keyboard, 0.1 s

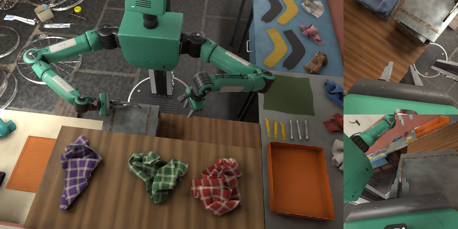R -267 1097 638, 92 36 17, 7 29 -96, 8. L 70 1013 556, -25 96 -9, -35 0 94, 44. Base. Camera 1277, -1 88 47, 100 1 0

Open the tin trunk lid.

R> r2 s1 i1 x8
